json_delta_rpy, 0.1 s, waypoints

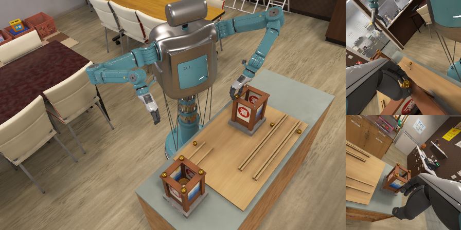R 400 -361 1156, 0 0 -100, 100 0 0, 46, tips 15 16 124, 21 77 125, 5 77 125. L 383 141 1055, 0 0 -100, -16 99 0, 21, tips 15 -29 124, 24 -65 126, 6 -66 125. Base. Camera 1280 -565 2101, -65 22 -73, 42 90 -10

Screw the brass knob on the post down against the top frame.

{"right": {"position": {"x": 0.8, "y": 1.0, "z": -0.1}, "rotation": {"roll": -0.2, "pitch": 0.1, "yaw": 0.2}, "thumb": {"thumb_x": 0.4, "thumb_y": -0.6, "thumb_z": 0.1}, "index": {"index_x": 0.0, "index_y": -0.2, "index_z": 0.0}, "middle": {"middle_x": 0.0, "middle_y": 0.1, "middle_z": 0.0}}, "left": {"position": {"x": 0.3, "y": 0.0, "z": -1.0}, "rotation": {"roll": 0.2, "pitch": 0.0, "yaw": -3.7}, "grip": 0.20, "thumb": {"thumb_x": 0.0, "thumb_y": -1.4, "thumb_z": -0.5}, "index": {"index_x": 0.1, "index_y": 1.7, "index_z": -0.5}, "middle": {"middle_x": 0.0, "middle_y": 0.6, "middle_z": 0.1}}, "base": {"forward": 0.1, "left": -0.1, "turn_left": 0.0}}
